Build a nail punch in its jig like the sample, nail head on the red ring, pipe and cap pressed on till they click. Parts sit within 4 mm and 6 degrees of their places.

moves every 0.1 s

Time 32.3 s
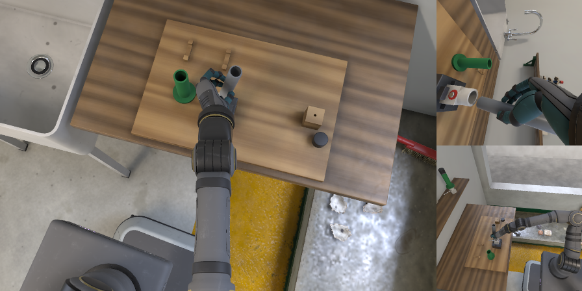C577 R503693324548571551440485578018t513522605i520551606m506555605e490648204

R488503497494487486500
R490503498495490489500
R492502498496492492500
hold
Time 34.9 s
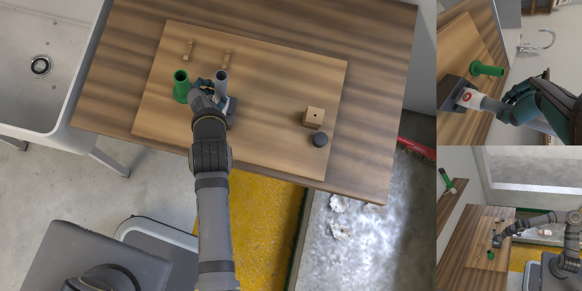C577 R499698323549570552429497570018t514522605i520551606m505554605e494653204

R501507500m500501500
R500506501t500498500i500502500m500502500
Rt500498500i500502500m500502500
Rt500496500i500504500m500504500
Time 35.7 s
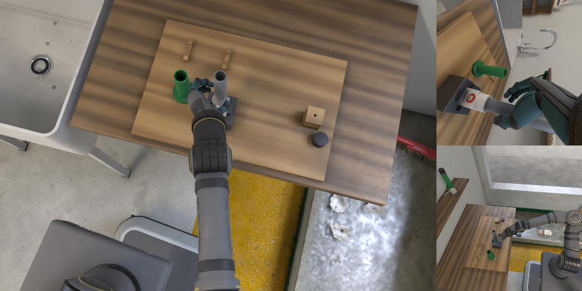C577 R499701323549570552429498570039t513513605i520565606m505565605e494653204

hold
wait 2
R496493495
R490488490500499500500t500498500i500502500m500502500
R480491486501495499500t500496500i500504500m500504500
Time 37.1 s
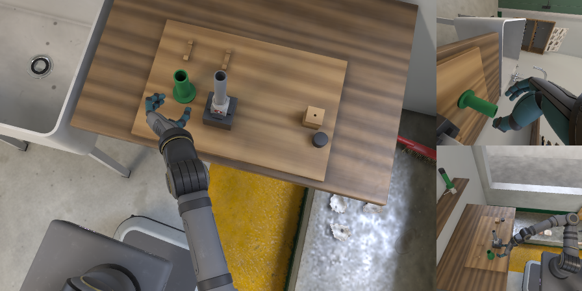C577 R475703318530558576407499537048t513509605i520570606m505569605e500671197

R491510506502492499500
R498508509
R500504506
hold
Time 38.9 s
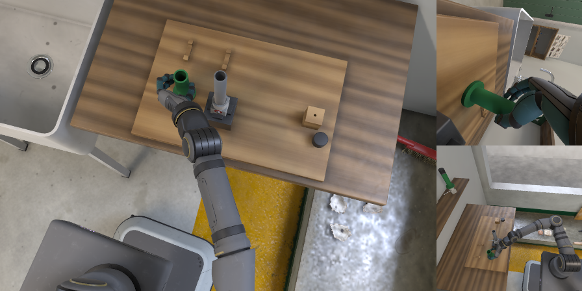C577 R479718337525556579405500530032t513516605i520562606m505561605e506682217

Rt500505500i500493500m500495500
Rt500501500i500496500m500497500
Rt500506499i499497499m500498499
Rt501512497i499495498m500497498
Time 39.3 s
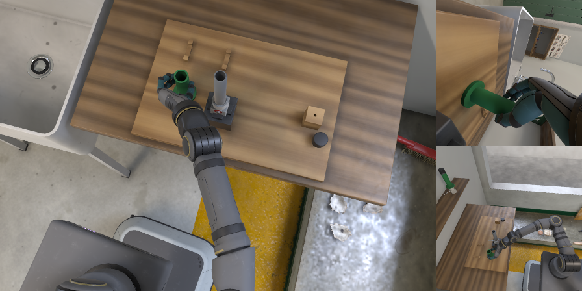C577 R479718337525556579405500531029t513517605i520558606m505558606e506682217

Rt501516496i499494498m500495498
Ri499493498
Rt501514497i499491498m500493498
hold
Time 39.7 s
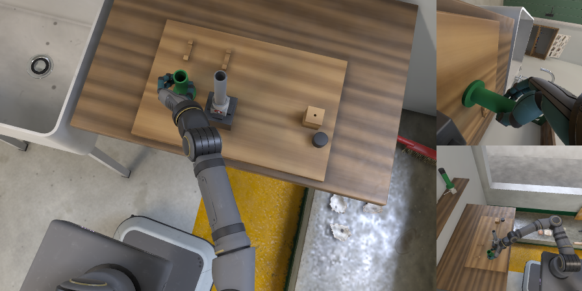C577 R479718337525556579405500531027t513519604i520559605m505559605e506682217

hold
R500491500
R501481500
R502466500
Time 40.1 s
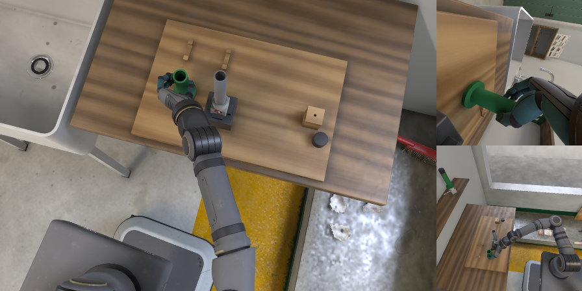C577 R479716337525556579405500531027t513519605i520558605m506558605e505681217

R503456500500501500500
R504445501500502500500e497481498
R505439500500503500500e495477499
R506435500500503500500
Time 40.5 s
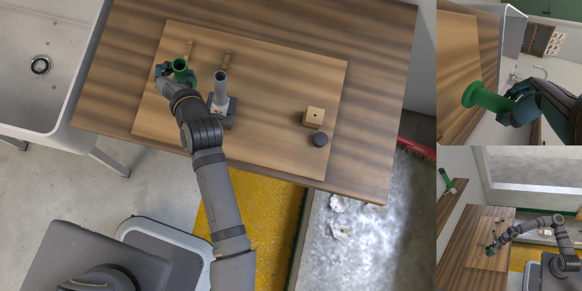C577 R480699337527556578405500532027t513519605i520558605m506558605e504675217

R507434500500504500500
R509433498501505500500
R511434496501507500500
R515436491500510500500
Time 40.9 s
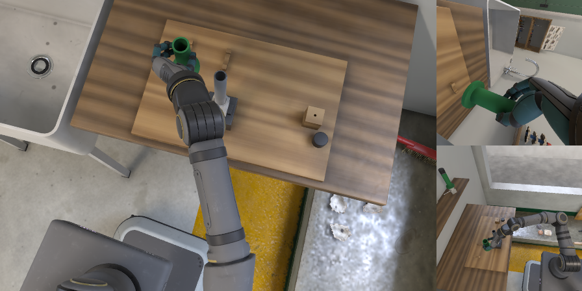C577 R483677336531556577407500538027t513519605i520558605m506558605e501665216

R519438488500514500500
R523441485500517500500
R525447482501519500500
R527468480500519500500e483477480
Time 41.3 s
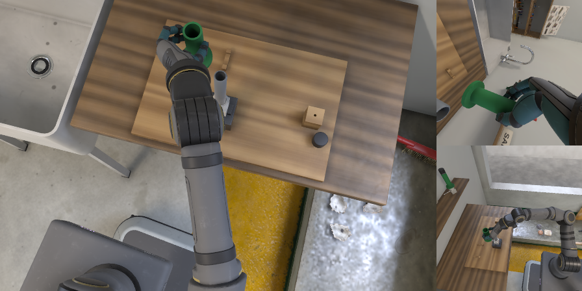C577 R491656331545556570416500554027t513519605i520558605m506558605e495653212

R528490480500518500500e486484476
R525508483500515500500e490492477
R519514487500511500500
R511512493
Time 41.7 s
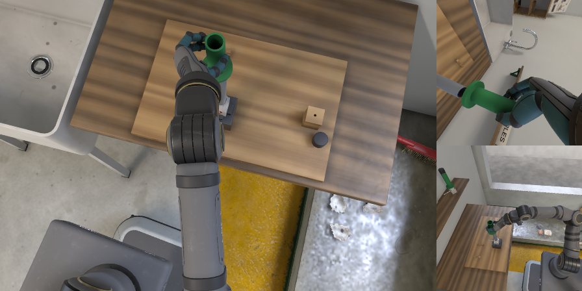C577 R499655325557556561427500568027t513519605i520558605m506558605e491649205

R505506497
hold
hold
hold
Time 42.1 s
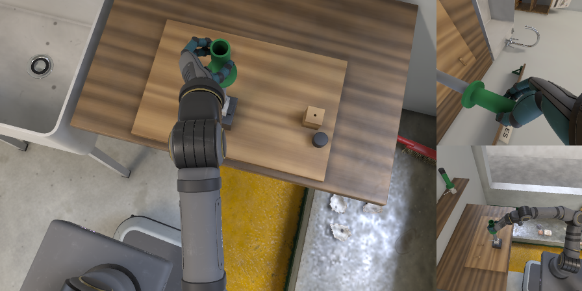C577 R501657324558556559428500570027t513519605i520558605m506558605e491649204

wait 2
R500504501499500501500
R500508501498500503500
R500512501t502514497i499492498
R500514501
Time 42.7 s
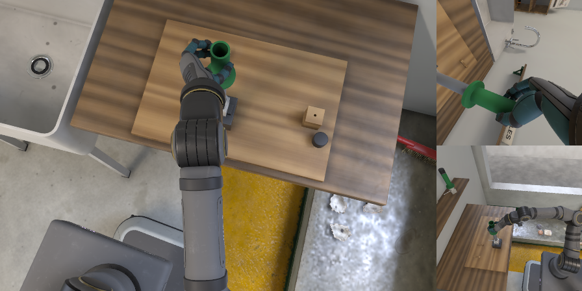C577 R500660324556558558428499570027t513519605i520558605m506558605e491650204

R500520500
R500527500
R500537500
R501544500
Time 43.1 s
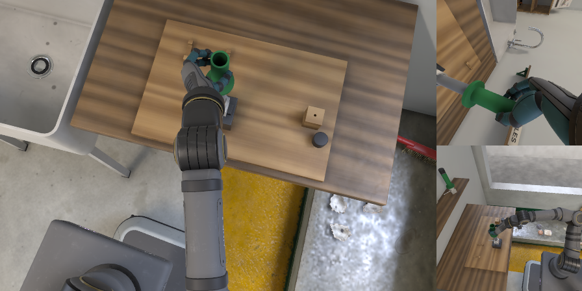C577 R500669324557558558429499570027t513519605i521558605m506558605e491650203

R501548500
R500548500
R500543500
R500536500t501511498i499494499m499495499
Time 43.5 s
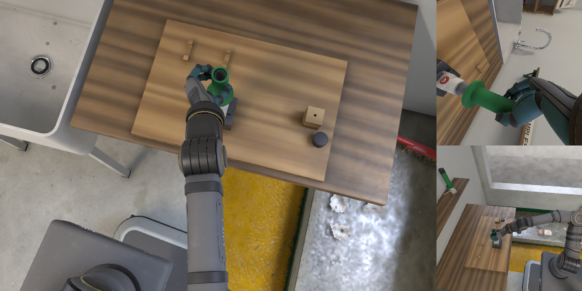C577 R501685324557558558428499570027t513519605i521558605m506558605e491651201

R500527500t500504500i500498500m500498500
R500519500t500499500i500501500m500501500
R500511500t500499500i500501500
Rt500498500i500502500m500502500
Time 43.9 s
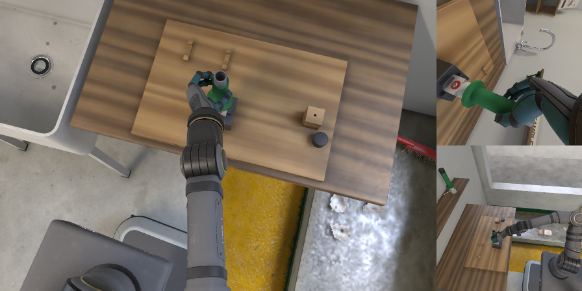C577 R501691324557558558429499570030t513517605i521560606m506559605e490649202

Rt500498500i500502500m500503500
Rt500495500i500506500m500506500
Rt500493500i500509500m500509500
hold
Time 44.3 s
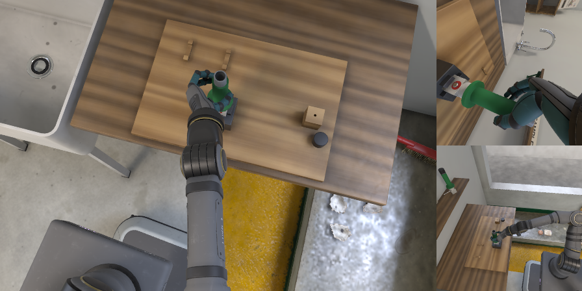C577 R501692324557558558428499570042t513512605i521567606m506566605e490649202

Ri499504500
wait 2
Rt499500500
hold
R499499500
R494494494
R488490486500499500500t500499500i500501500m500501500
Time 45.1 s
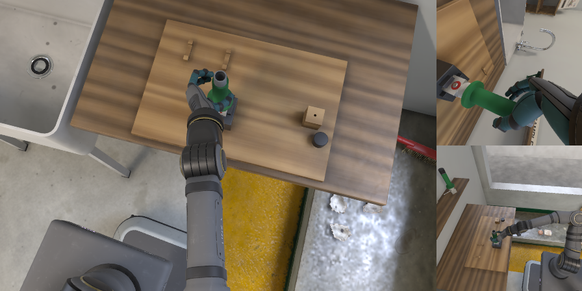C577 R500691323557558558428499570047t512509605i520569606m506569605e490649202

R483495475499494501500
R485505467498488501500
R504516465498485501500
R526523466498485501500
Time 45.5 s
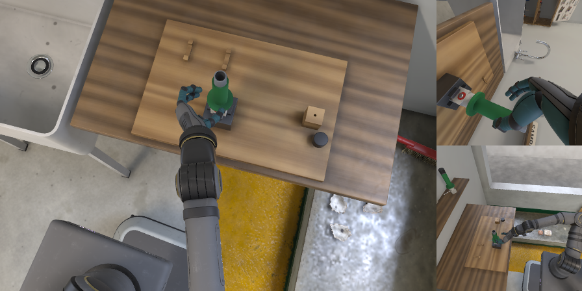C577 R495691314550560563422500562049t512509605i520570606m506570605e493660191

R546524472499489501500
R557523477499493501500
R563521480499496501500
R565520481499497500500
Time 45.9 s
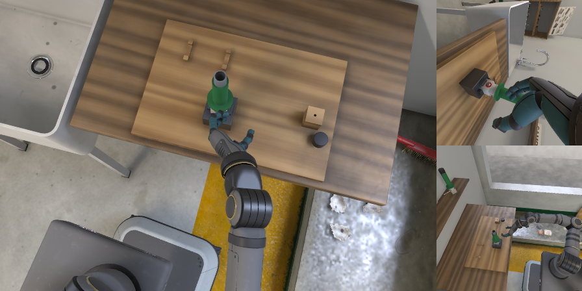C577 R512699305542561567416499553049t512509605i520570606m506570605e498683186

R566520482499496500500
R566521484499495500500
R566523487499494500500e510521524
R566524490499494500500e513517534
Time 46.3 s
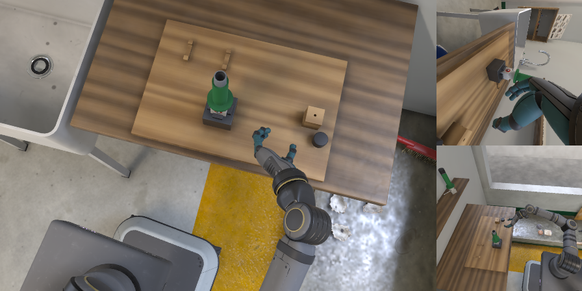C577 R535707298538561570412499548049t512509605i520570606m506570605e500692191

R563525492498493500500
R557524495498493500500
R541522500
R525519505499498499500
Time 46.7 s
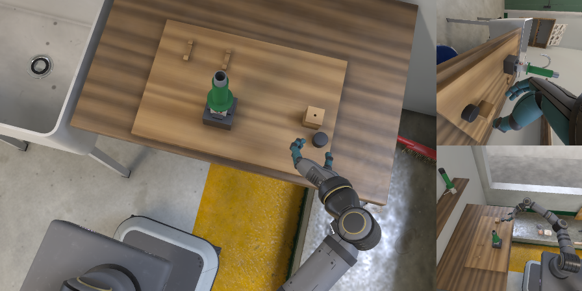C577 R554715296531562572409499540049t512509605i520570606m506570605e504695205

R511513506
hold
hold
hold
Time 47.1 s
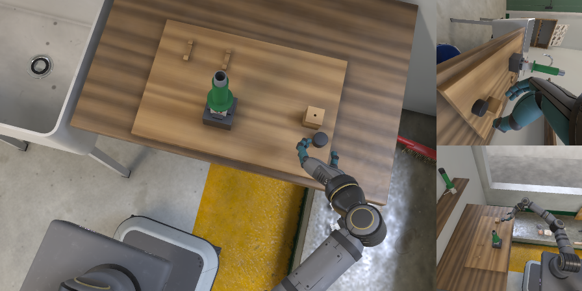C577 R557719297531563571408500540049t512509605i520570606m506570605e505695208

R500499501500500500500
hold
hold
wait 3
R502507505
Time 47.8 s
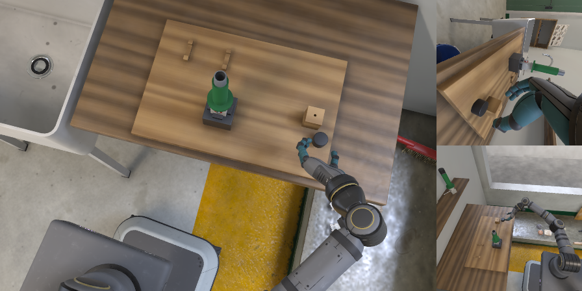C577 R557719297531563572408500540049t512509605i520570606m506570605e505695209

R504515510
R506524515
R506527517t500501500i500498500m500497500
R506525516t500503500i500496500m500495500
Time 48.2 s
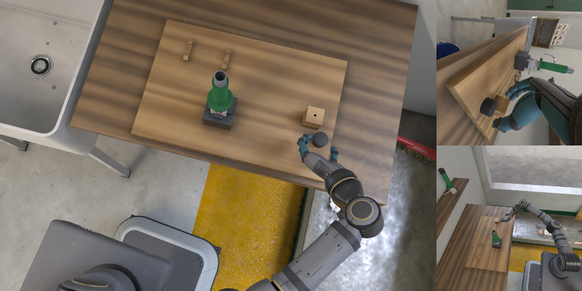C577 R558726302531563572408499540048t512509605i520569606m506569605e505697214

R505521514500499499500t500504500m500495500
R504517512i500495500m500495500
R503514510t500504500i500495500m500495500
R502509507t500504500i500494500m500495500
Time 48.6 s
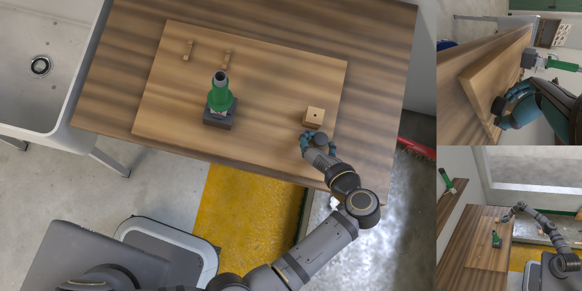C577 R560732306531562572408500539037t513513605i520563606m506563605e505699221

R501504503t500505500i500494500m500495500
Rt500505500i500493500m500495500
Rt500506500i500493500m500495500
Rt500502499i500498499m500499499
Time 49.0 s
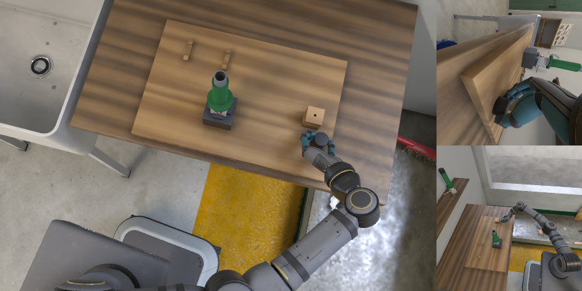C577 R560733306531562572408500539030t512515605i520558606m506558606e505699222

Rt501508499i500497499m500498499
Rt501514497i499495498m500496498
Rt501516496i499493498m499494498
Rt501515497i499492498
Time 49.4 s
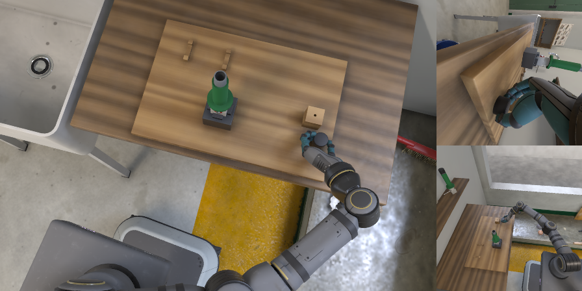C577 R560733306531562572408500539028t512518604i520559605m505559605e505699222

Ri499491498m499492498
hold
R500498500
R500490500
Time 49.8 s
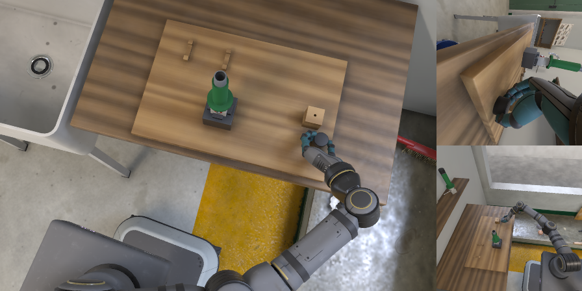C577 R560733306531562572408500539028t512517605i520558605m505558605e505699222

R498480499
R491468493500501500500
R482460486500502500500e501495460
R472452483500504500500e498493448
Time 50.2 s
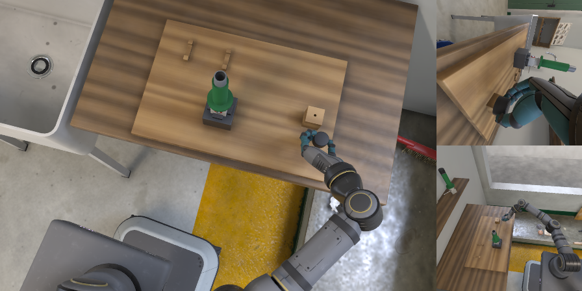C577 R557722303532562571409500541028t512517605i520558605m505558605e506696216

R464448485500505501500
R459446495500505501500
R457446506500506501500
R457446516500506500500
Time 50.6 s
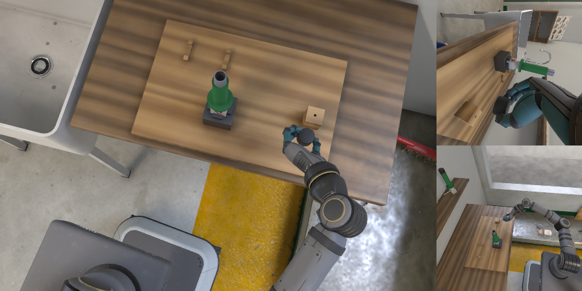C577 R544704302537563569412500547028t512517605i520558605m505557605e504691201

R457446520500506500500
R457446521500506500500e496468496
R457446521501506500500
R458446521501507500500
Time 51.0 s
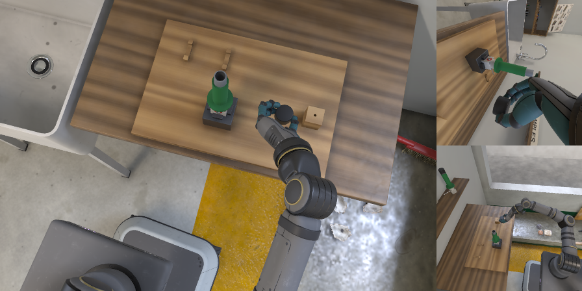C577 R530685309542563565416500554028t512517605i520558605m505557605e502679198

R458447521501507500500
R455451522500507501500
R452459524500508501500
R449477526500509500500
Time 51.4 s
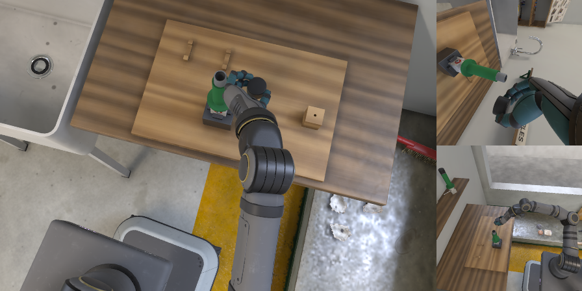C577 R515669316548563561421500562028t512517605i520558605m505557605e499664201

R450496526501511500500
R458509521501509500500
R470512516500507500500
R483508509500504500500
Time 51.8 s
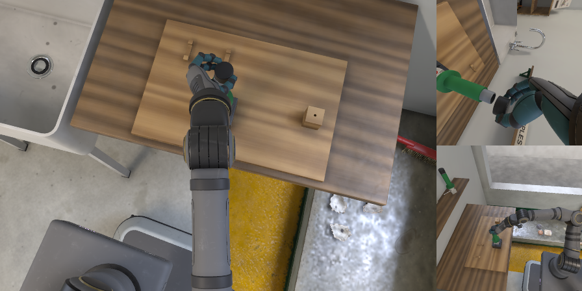C577 R501671323555562556428500570028t512517605i520558605m505557605e492651203

hold
hold
hold
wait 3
R501504501500500501500
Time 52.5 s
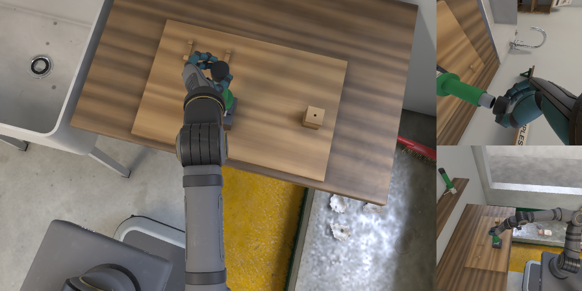C577 R500671324555562555429500570028t512517605i520558605m505557605e490649204

R501508501501500502500
R501512501
R501513500t501512498i499494499m500495498
R501513500t500504500i500498500m500498500e504505499
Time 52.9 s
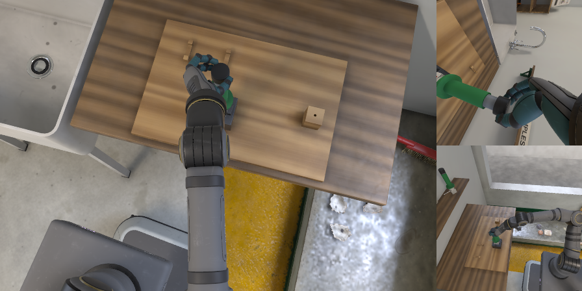C577 R500675324554563556429498570028t512517605i520558605m505558605e491650203

R500511500t500499500i500501500m500501500
R500508500t500499500i500501500m500501500
Rt500499500i500502500m500502500
Rt500498500i500503500m500502500
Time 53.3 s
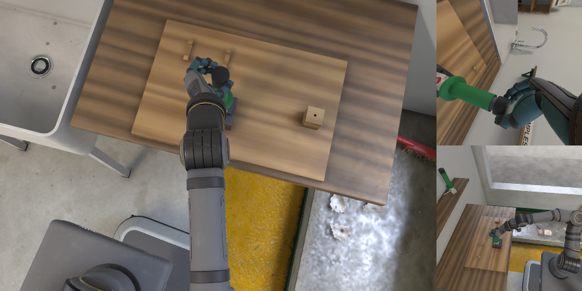C577 R500678324554563556429498570032t512515605i520560606m505559606e492651203

Rt500495500i500507500m500507500
Rt500491500i500510500m500510500
Rt501495500
hold
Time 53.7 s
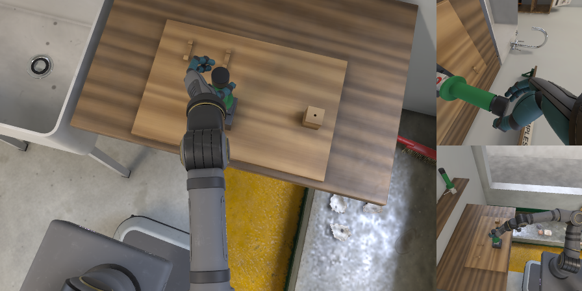C577 R500678324554563556429498570047t512508605i520569606m505568606e492651203

hold
hold
R500501500t500503500i500498500m500497500
R500502500t500504500i500496500m500494500
hold
